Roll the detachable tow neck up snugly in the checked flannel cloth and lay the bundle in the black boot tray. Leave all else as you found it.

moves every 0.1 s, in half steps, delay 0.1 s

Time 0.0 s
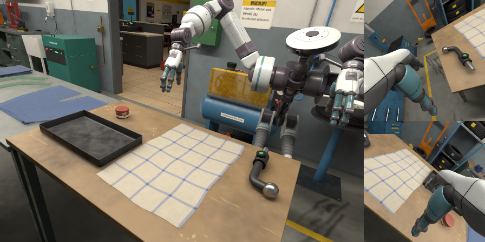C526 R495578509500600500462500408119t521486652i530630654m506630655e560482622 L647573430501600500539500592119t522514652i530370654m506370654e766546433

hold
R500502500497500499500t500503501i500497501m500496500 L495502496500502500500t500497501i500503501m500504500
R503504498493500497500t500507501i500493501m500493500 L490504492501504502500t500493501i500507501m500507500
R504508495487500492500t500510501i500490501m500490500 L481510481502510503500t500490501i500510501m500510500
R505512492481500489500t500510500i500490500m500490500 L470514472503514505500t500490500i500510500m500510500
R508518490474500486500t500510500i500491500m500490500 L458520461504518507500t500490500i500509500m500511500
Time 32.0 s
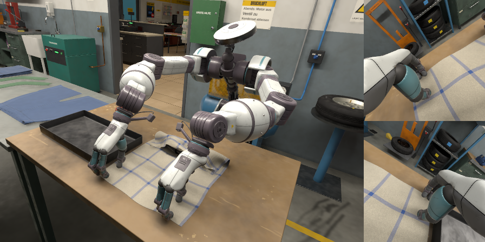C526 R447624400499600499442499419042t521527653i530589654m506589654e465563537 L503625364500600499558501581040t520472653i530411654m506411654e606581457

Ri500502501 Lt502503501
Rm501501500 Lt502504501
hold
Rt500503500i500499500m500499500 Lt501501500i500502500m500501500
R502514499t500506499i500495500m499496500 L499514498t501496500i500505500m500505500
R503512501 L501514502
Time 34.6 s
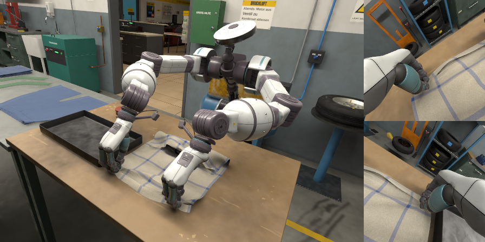C526 R450624403499600500442499419000t522553653i530566654m506564655e461562540 L505625368500600499558501581000t521453654i530434655m506439655e612581456

Lt501493498i500503499m500502499
R501510497 L499512496t501490497i500506499m500503499
R500506500 L501508497t502487496i500507498m500504498
R502498503 L503500501
R504486507501500497500 L506488506502498499500i500506498
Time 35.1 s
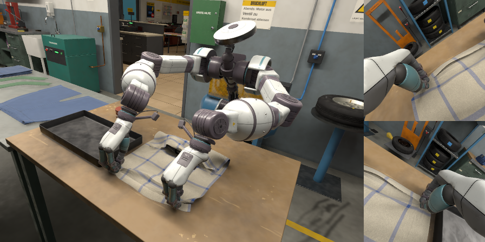C526 R450624403499600500442499419000t522553653i530566654m506564654e461562540 L505625368500600499559501581000t521450654i530436655m506439655e612581456

R510470512 L509472513
R515456519 L511456521t501489496
R517450522t501509497 L514452525
R519454521 L516454525
R515466516502500499500e493472512 L513466520
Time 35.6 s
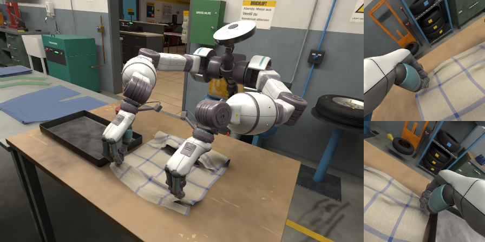C526 R453616407500600500442500419000t521553653i530567654m506564654e458557544 L507617372500600500558500582000t521448653i531436655m506440654e617578456

R509478511 L506476513
R504488507 L502488506t501500500i499500500m500496501
hold
L500500500m500496500
hold
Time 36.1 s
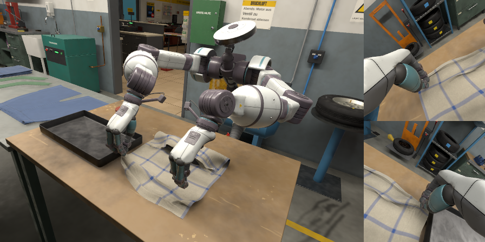C526 R456610410501600500442501419000t521553653i530567654m506564654e456552546 L509612375500600500558500582000t521449654i530435655m506437655e620577455

Lt501498499
Lt501497499i500502499m500501500
Lm500501500
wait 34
Li500501500
hold
Lt501498499
hold
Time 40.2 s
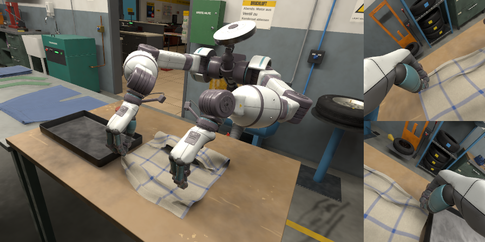C526 R456610410501600500442501419000t521553653i530567654m506564654e457553546 L509612375500600500558500582000t520450653i530435655m506436654e620576455

hold
Lt501497499i500502499
Lt501496499
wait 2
L498502497t501503500i500495500m500494500
L496504493t501515501i500486502m500488501
L491510487t502518500i500478500m500476501
L490514480t500519500m500482500
L486518475i500489499m500488500e473500503
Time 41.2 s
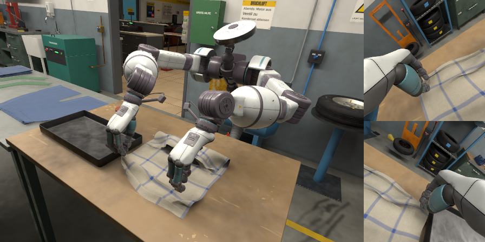C526 R456610410501600500442501419000t521553653i530567654m506564654e457552546 L508613374500600500558500582018t521461654i530422656m506423655e618577455

L485522477m500496500e473500503
L489524479m500498500
L490524485
L493520490
L498514494
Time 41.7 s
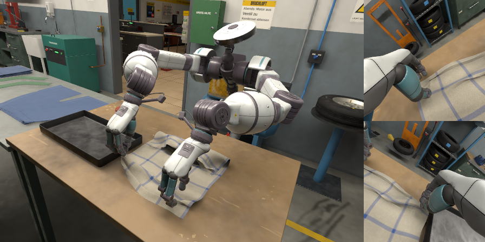C526 R456610410501600500442501419000t521553653i530567654m506564654e456553546 L505618368500600501558499582041t521473653i530411655m506411655e611578456

hold
hold
hold
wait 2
L498502501
hold
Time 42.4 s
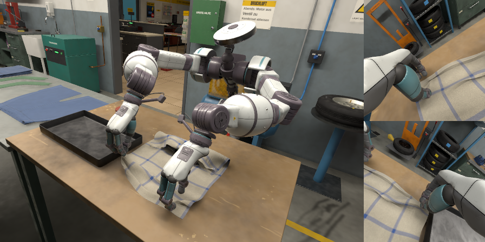C526 R456610410501600500442501419000t521553653i530567654m506564654e457553546 L505620367500600500558500582042t521473653i530411655m506410655e611579456

L498500501
hold
hold
L500506500
L500520500
L501530502
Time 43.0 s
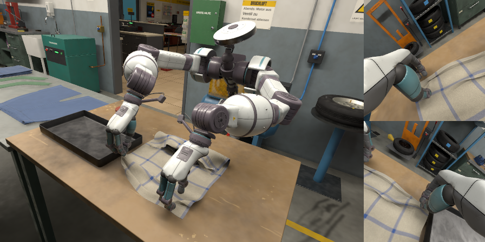C526 R456610410501600500442501419000t521553653i530567654m506564654e457553546 L504620368500600500558500582042t521473653i530411655m506410655e611579456

L501534502
L500526500
L500516500
hold
L501514497t501501500
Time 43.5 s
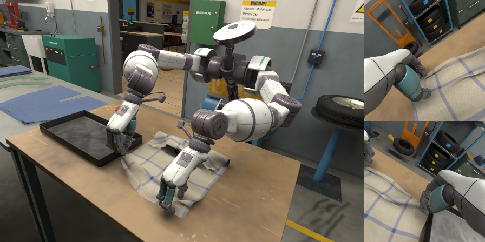C526 R456610410501600500442501419000t521553653i530567654m506564654e457553546 L505625368500600500558500582041t521473653i530411655m506411655e611582456

L501512497
Li499500500
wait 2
L503512501t501497500i500504500m500503500
L502512503t500495500i500505500m500505500
L502510503i500505500m500505500
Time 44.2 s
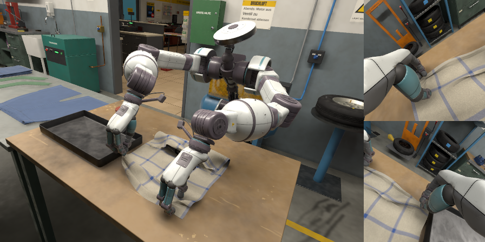C526 R456610410501600500442501419000t521553653i530567654m506564654e457553546 L504625368500600500558500582040t521473653i529412655m506412654e611582456

L502510503t500496500i500505500m500505500
L502512503t501496500i500505500m500505500
L503510505t501496500i501506500m500505500
L503510505t501495500i501506500m500505500
L503510505t500496500i500506500m500505500
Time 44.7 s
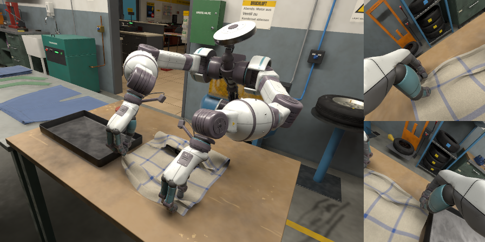C526 R456610410501600500442501419000t521553653i530567654m506564654e457553546 L505625369500600500558500582026t521467653i530419655m506420654e613582456

L502512506t500496500i500506500m500505500
Lt500496500i500506500m500505500
L501510504t501495500i500506500m500505500
L503510505t501495500i500506500m500505500
L503512505t500495500i500506500m500505500
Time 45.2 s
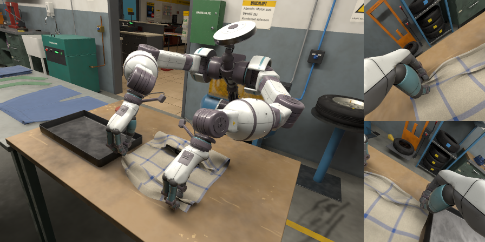C526 R456610410501600500442501419000t521553653i530567654m506564654e457553546 L505625370500600500558500582014t521462653i530427655m506427655e614582456

L503512505t500495500i500507500m500505500
L503510505t500495500i500507499m500505500
L503512505t500495500i500506499m500505500
Lt500494500m500505500
L501510502t500497499m500501499
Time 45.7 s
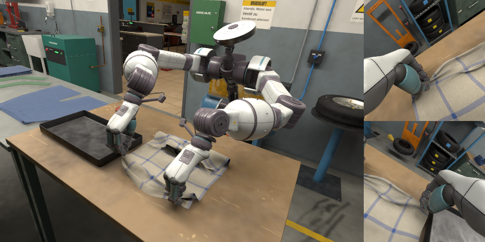C526 R456610410501600500442501419000t521553653i530567654m506564654e457553546 L506625371500600500558500582000t521455654i530435655m506435655e616583456

Lt501492497i499508497m500503498
Lt501488496i499511496m501505498
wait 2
L500504500
L501502502
L503496505501500502500
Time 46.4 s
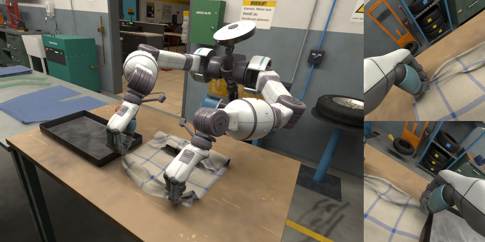C526 R456610410501600500442501419000t521553653i530567654m506564654e457553546 L506625372500600500558500582000t521455654i530436655m506437655e616583456

L507484510
L510470515
L510458520
L513456520
L512460518
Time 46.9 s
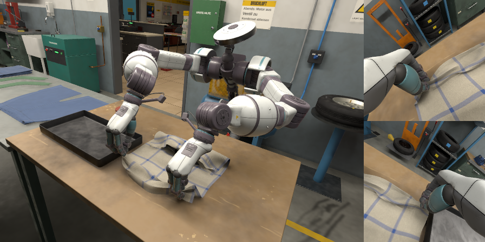C526 R456610410501600500442501419000t521553653i530567654m506564654e457553546 L508620375499600500558500582000t521455654i530436655m506437655e620581455

L508470516502502499500
L505480511
L503490505
hold
hold
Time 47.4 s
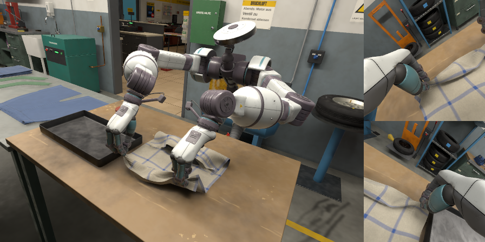C526 R456610410501600500442501419000t521553653i530567654m506564654e457553546 L510613378500600500558500581000t521455654i530436655m506437655e623579455

hold
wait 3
L502500499
hold
hold
hold
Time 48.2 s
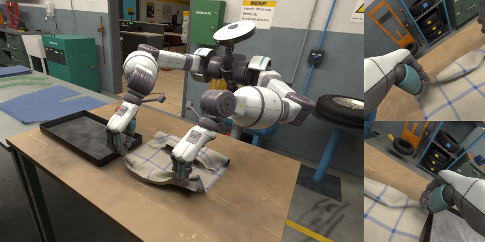C526 R456610410501600500442501419000t521553653i530567654m506564654e457553546 L510613378500600501558500581000t521455654i530436655m506437655e623579455

R505492504 L503494505
R510480512 L508486512e513486498
R515462523 L513470520
R522446534 L520456530
R528432544501500502500 L525446539
R534426549e483448540 L530444543500498500500
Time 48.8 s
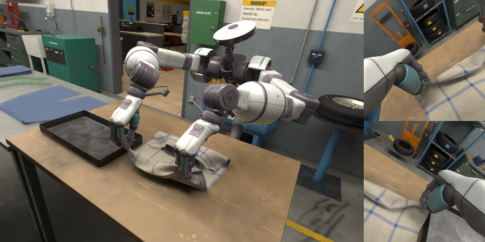C526 R459604414501600500442500419000t521553653i530567654m506564654e454548550 L513607382500600500558500581000t521455654i530436655m506437655e628576455

R538428554e484444541 L533444548
R543432558 L538446551500500500500
R546438568 L539450556
R551446572 L542460561e555482507
R553460578 L544470564
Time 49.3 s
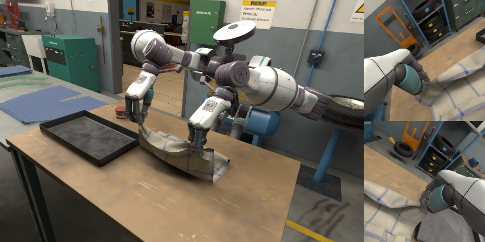C526 R469586428500600500442500419000t521553653i530567654m506564654e449536561 L522593395499600499558501582000t521455654i530436655m506437655e640571456

R556474583e482468545 L546480568
R559490583e482474545 L548496567
R559504583502500499500e481482544 L548506567
R558520582e480490539 L544518564
R553532578e484498530 L542528561
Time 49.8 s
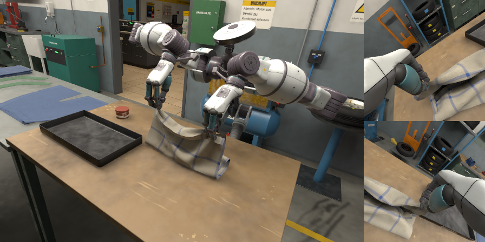C526 R484580449499600499442499419000t521553653i530567654m506564654e444529573 L534590412499600499558501582000t521455654i530436655m506437655e656571458

R549546571e485504524 L538538554
R545558566e486508519 L534548549
R542564561 L530552543
R538568554 L528554539502500499500
R533574548 L522558534
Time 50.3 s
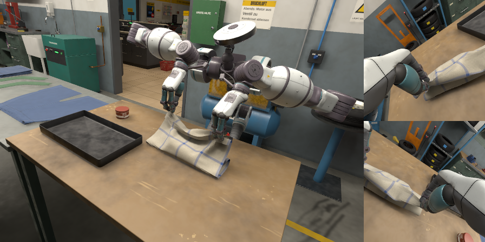C526 R497592468500600499442499419000t521553653i530567654m506564654e440530580 L544600426499600499558501582000t521455654i530436655m506437655e670575462

R529576541e492526495 L520558527e530514514
R523578535e496526491 L515558523
R520572530e495526492 L515554519
R516562525e498524489 L512548518
R513550520 L510538512
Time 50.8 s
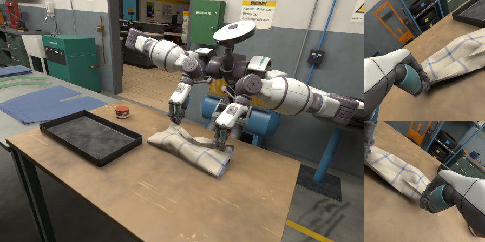C526 R504610477500600500442500419000t521553653i530567654m506564654e437537579 L549613433500600500558501582000t521455654i530436655m506437655e678579466

R511530514m500498499 L507528510
R507518510 L503518505
R502508503
Rt501507497i499495498m500499499
R500500500 L500500500
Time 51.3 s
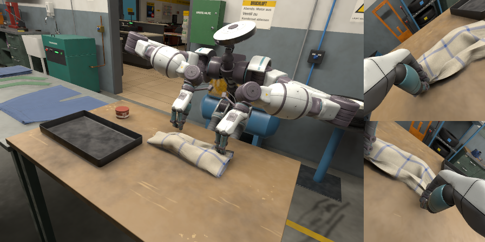C526 R507619482500600500442500419000t521554653i530567654m506562654e437540578 L551621435500600500558500582000t521455654i530436655m506437655e680582467

hold
Rt501502500i500498500m500500501
Ri500499500
hold
Rt500501499i500499499m500500499
hold
R501500502t500496501i500504501m500506501 L502500503t501493498i500504499m500499499
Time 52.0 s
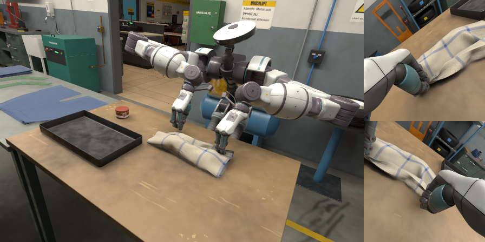C526 R507619482500600500442500419000t521552653i530568654m506563654e437540578 L551621435500600500558500582000t521455654i530436655m506437655e680582467

R503502505t500478502i500518502m499522503 L504502507t500512500i500484502m499486500
R509504513t500463501i500531501m500535502 L509504513t500531501i500462502m499462502
R516506521t501469500i500531499m500534499 L514506522t500536500i499461499m500461500
R523506532t500476498i500522498 L522506531m500475498
R530506543t500488499m500510499e505494497 L529506541i500486496m501487497
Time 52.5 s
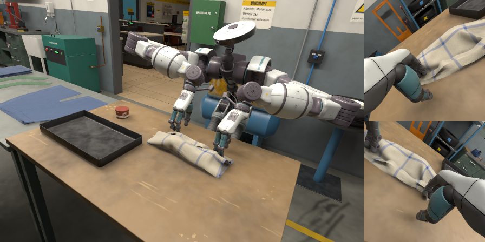C526 R509620485500600500442500419063t521518654i530601655m506601655e436541578 L553622439499600500558501582065t521485654i530401657m505399656e682582468

R534502549e504488499 L534504549i500495498
R537498553i500501500m500502500e506486498 L539498553i500498500m500498500
R534490549500500500500 L535490551500496500500m500501501
R529476541499502498500 L529476541501492502500
R515462523497504495500 L517462527502488503500
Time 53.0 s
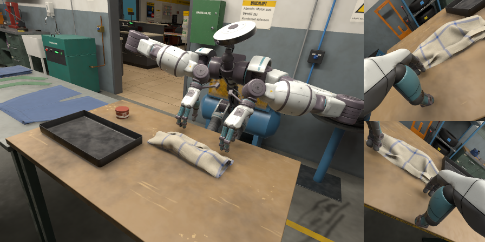C526 R518619497500600499442500419079t521508653i530608654m506607655e437539578 L562621451499600499556501583078t521491653i530392655m506392654e692581473

R504452502495504492500e495482522 L509450511502484503500e501478497
R490452473495504492500e492482524 L495450496502482503500
R478456448493504490500e497496514 L484458479503480505500
R469468427493506490500e494506506 L478468469503480505500
R463476414493506490500e498512497 L473478463502480506500
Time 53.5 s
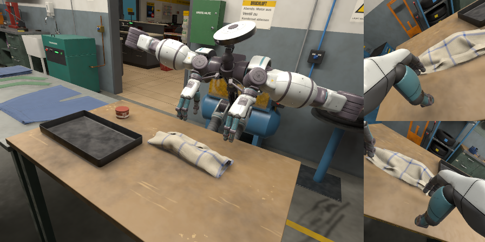C526 R518609494506600494439499421079t521508653i530607654m506607655e436535582 L562610452495600500544502590078t521491653i530392655m506393655e691577472

R462480408493504493500e499512491 L470482462502480506500
R461482406493504493500e502516484 L470482462501482504500
R460484409492506491500e502516484 L470482462501482504500
R459486412490506492500e502516484 L470486462499480506500
R460492416490506492500e504520481 L469490456500478507500
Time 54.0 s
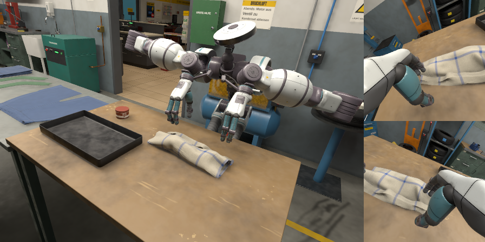C526 R507602468514598488435501424079t521508653i530607654m506607655e437538579 L554604441489599501526502597078t521491653i530392655m506393655e680576467

R459498422489506490500e498526487 L466496451500478507500
R460506431489506490500e498524489 L466504451502478506500
R461510444489506490500 L468510454502478506500
R471510459493504493500 L473510463500482507500
R481508474494504494500 L481508474499486506500
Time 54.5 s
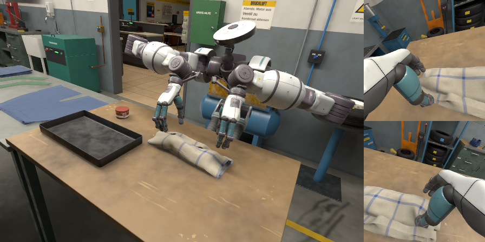C526 R497603450522596480431500427079t521508653i530607654m506607655e437544575 L545605429483599500506501600078t521491653i530392655m506393655e669577462

R491504487 L491502487
R497502495
L500500500
R500500500
hold
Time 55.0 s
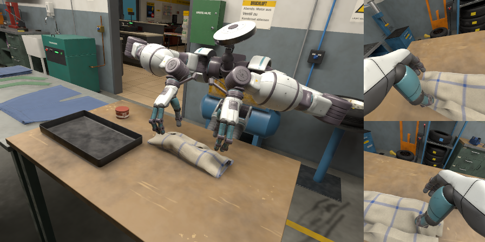C526 R495603447523595478430500428079t521508653i530607654m506607655e436546575 L543605427481598498502502600078t521491653i530392655m506393655e666578461

R502504499 L499504498
R503510498 L499510498
R507524496 L497522499
R509536492e502514489 L493536500
R511548488e505518482 L490548499
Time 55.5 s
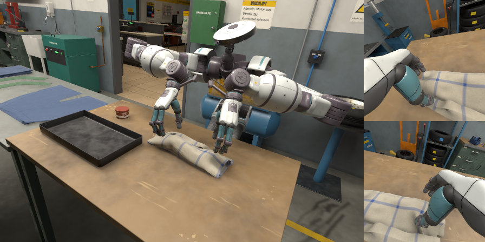C526 R496607447523595478430500428079t521508653i530607654m506607655e436548574 L543608426482598498502502600078t521491653i530392655m506393655e666579461

R513552487e506520480 L489552498
R514554489e505526482 L492552498
R512550490e505526482 L493550500
R508534490e504516488 L493536500
R507526496 L496528501
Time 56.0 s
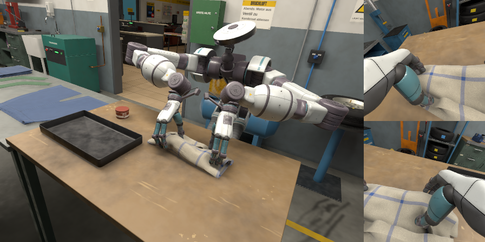C526 R499619443523595478430500428079t521508653i530607654m506607655e438553569 L540621426482598498502502600078t521491653i530392655m506393655e665585461

R505516497 L497516499
R503512498 L497510499
hold
Li500501500
L500504500
Li501501499
Ri500499500 Li501499500
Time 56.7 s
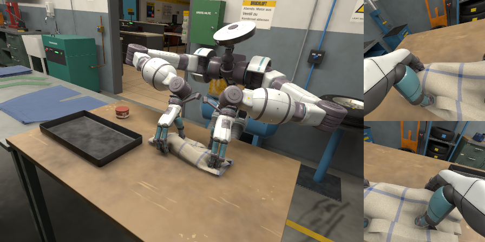C526 R500623443523595478430500428079t521508653i530607654m506607655e439556567 L539624426481598498502503600078t521491653i529393655m506393655e664587461

Rt500503500i500495501m500496500 Lt500496500i500502500m500504500
Rt500507500i500492500m500493500 Lt500493500i500506500m500507500
Rt500509500i500490500m500490500 Lt500490500i500509500m500510500
Rt500511500i500490500m500489500 Lt500489500i500511500m500512500
Rt500510500i500489500m500489500 Lt500490500i500512500m500512500
Rt500509500i500489500m500489500 Lt500491500i500512500m500512500
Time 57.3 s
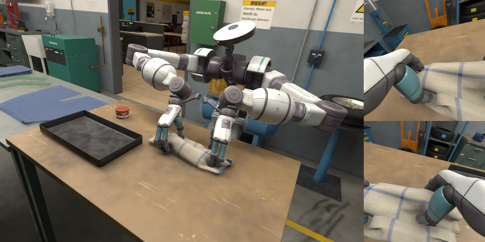C526 R500623443523595478430500428058t521518654i530596655m506597655e439556567 L539624426481598498502503600060t522481653i530400655m506402655e664587461

Rt500509500i500489500m500489500 Lt500491500i500512500m499511500
Rt500510500i500499500m500489500 Lt500490500i500500499m499512500
Rt500505499i500493499m500498499 Lt500495499i500505499m500502499
Rt501517497i500485497m500493498 Lt501484497i500513498m500506498
Rt502527494i500479495m500489496 Lt502475494i500519497m501510497
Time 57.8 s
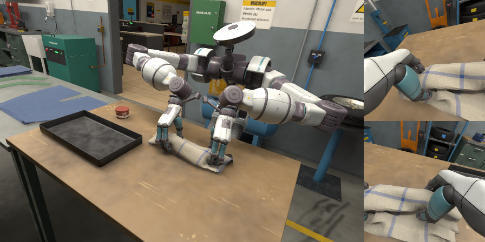C526 R500622443523595478430500428046t521523654i530591656m506587656e439556567 L539624426482598497502503600046t521476654i530406655m505412656e664587461

Rt502529493i500478495 Lt502473493i500520496m500510497
hold
hold
L498502501
R503496501 L498498501
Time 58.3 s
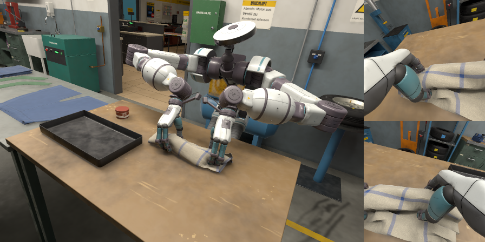C526 R500623443522595477430499428042t521524654i530589655m505585654e439556567 L540624426482598497501503600043t522475653i529408655m506413654e664587461

R503488501 L499492503
R500478500m501490497 L499482503e497488499
R500462500 L499466503e499480498
R501446502 L498450504e493478497
R502436503 L501442504t501475494e493478497
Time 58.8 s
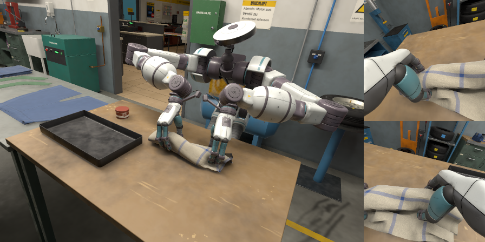C526 R499621442523595478430500429042t521525653i530589656m506585655e439554568 L539622426482598498501502600043t522474653i529408655m505413654e664585461

R503436501 L499442503e493478497
R502448499 L499452503e493480497
R502462499 L499464503
R500476500 L498476504
hold
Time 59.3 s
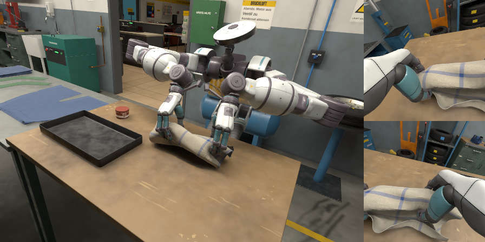C526 R500609443523595478430501429042t521525653i530589656m506585655e439549569 L540611426482598499501502600043t522474653i529408655m505413654e663581460

R501488502
L499492503
hold
hold
hold
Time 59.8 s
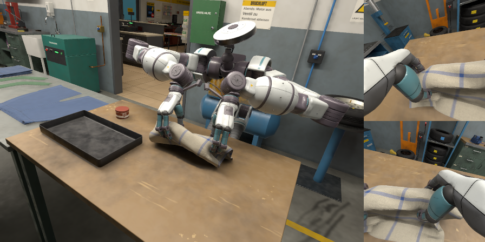C526 R500609443523595478430501429042t522525653i530589656m506585655e439548569 L540610426482598499501501600043t522474653i529408655m505413654e663580460

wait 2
R499482496 L497484499
R497472492 L494474494
R490456485 L487458487
R485444481e506478501 L484446482
R481432474e509472499 L478434476
R477426472e511474495 L474428474
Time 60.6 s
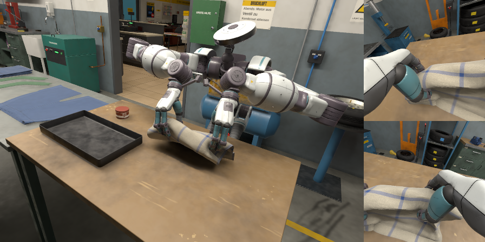C526 R497602440523595478430501429042t521525653i530589656m506585655e440546568 L537604423482598499501501600043t522474653i529408655m505413654e660578459

R466430474e506480501 L461430477
R453442483e499482510 L450442485
R434456493e488492522 L431458497
R420468502497498499500e480498532 L416468507
R408478509e473510539 L405478512
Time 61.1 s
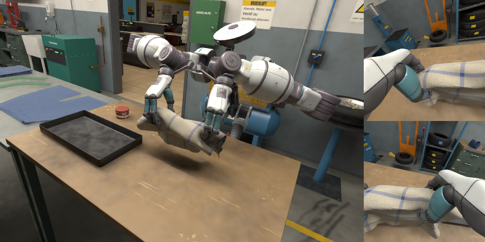C526 R487589434523595479430501429042t521525653i530589656m506585655e441542570 L527591417482598499501501600043t522474653i529408655m505413654e646572456

R403482513e472512542 L400484515
R403484513e474510541 L399484518498500501500e405484497
R404484514e477508539 L399484518e401482502
R404482514e478510536 L399484518e403484506
R404484514e481512534 L400486519e404486510
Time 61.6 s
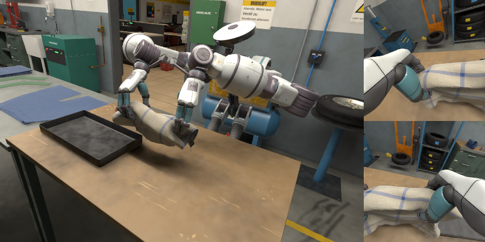C526 R462586437523595478430501428042t521525653i530589656m506585655e435544579 L502588420482598499500501600042t522474653i529408655m505413654e622568455

R404488517e482512531 L400488519e406486513
R404488517e482512531 L399488520e407486518
R406490521i499478494e484514530 L401490524e404488522
R405490523e485512529 L400492527e405488526
R407492525498498501500e486512526 L401494528e410490530
